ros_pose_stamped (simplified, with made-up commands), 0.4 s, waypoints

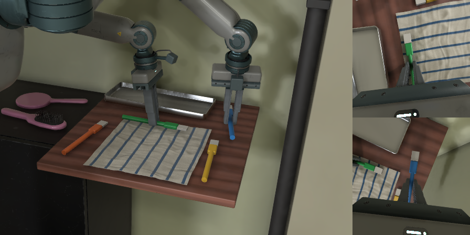R 580 -471 58, 15 4 -99, 26 -96 0, 13. L 564 -244 17, 0 -16 -99, -100 -2 0, 13. Base. Camera -622 -663 641, 86 25 -44, 31 -95 5
right_pose: {position: {x: 0.5799, y: -0.4706, z: 0.0580}, orientation: {x: -0.988, y: -0.133, z: -0.079, w: 0.009}}
right_gripper: {position: 0.0128}
left_pose: {position: {x: 0.5640, y: -0.2444, z: 0.0169}, orientation: {x: 0.712, y: -0.698, z: 0.057, w: 0.056}}
left_gripper: {position: 0.0129}
base: {forward: 0.0000, left: 0.0000, turn_left: 0.000}

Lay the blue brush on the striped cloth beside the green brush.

right_pose: {position: {x: 0.5799, y: -0.4709, z: 0.0579}, orientation: {x: -0.988, y: -0.133, z: -0.079, w: 0.010}}
right_gripper: {position: 0.0095}
left_pose: {position: {x: 0.5638, y: -0.2453, z: 0.0286}, orientation: {x: 0.712, y: -0.698, z: 0.056, w: 0.056}}
left_gripper: {position: 0.0099}
